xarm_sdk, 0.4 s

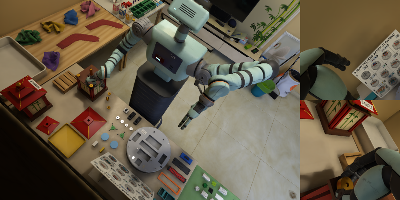R 353 -349 194, 0 0 -100, 54 -84 0, 17, tips 13 24 104, 20 53 105, 5 55 105. L 366 293 640, 1 0 -100, -100 -1 -1, 81, tips 13 10 103, 18 -89 104, 3 -90 105. Base. Camera 816 234 1320, -51 -15 -85, -59 77 22
right.set_servo_cartesian([353.3, -349.1, 193.8, -179.9, -0.3, 33.0])
right.set_gripper_position(180)
right.move_thumb(12.9, 23.9, 104.1)
right.move_index(19.8, 52.6, 105.4)
right.move_middle(4.8, 54.6, 104.8)
left.set_servo_cartesian([365.7, 293.3, 640.0, -179.7, -0.1, -89.7])
left.set_gripper_position(850)
left.move_thumb(12.7, 10.4, 103.3)
left.move_index(17.8, -89.0, 104.3)
left.move_middle(3.5, -89.5, 105.2)
base.move(0.0, 0.0, 0.0)

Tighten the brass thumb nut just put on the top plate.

right.set_servo_cartesian([352.2, -349.0, 194.1, -179.9, -0.3, 35.7])
right.set_gripper_position(184)
right.move_thumb(12.9, 22.8, 104.1)
right.move_index(19.8, 53.6, 105.3)
right.move_middle(4.7, 55.6, 104.7)
left.set_servo_cartesian([365.2, 293.3, 640.1, -179.6, 0.0, -89.7])
base.move(0.2, -0.1, 0.0)
